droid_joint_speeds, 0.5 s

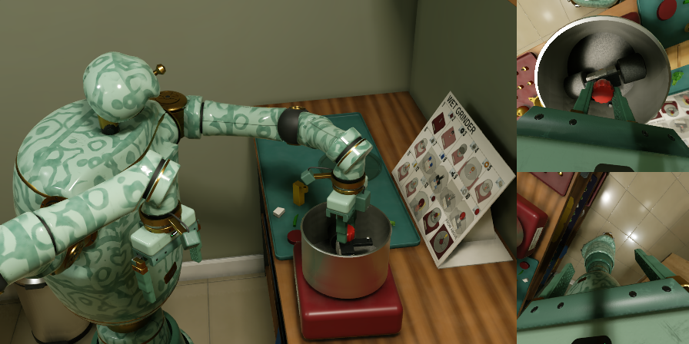R joints 162 55 -122 132 163 -105 116, 311 -229 328, 1 0 -100, -29 -96 0, 110. L joints 91 18 -66 77 133 -141 -79, 548 101 215, -1 0 -100, 17 99 0, 35. Torso joints 319. Base. Camera 767 -914 1091, -31 76 -57, 94 34 -6

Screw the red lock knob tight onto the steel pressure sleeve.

[0.00, 0.00, 0.00, 0.00, 0.00, 0.00, 0.00, 0.00, 0.02, 0.01, -0.03, 0.00, 0.01, 0.02, -1.51, 0.55, 0.000, 0.000, 0.000, 0.000]
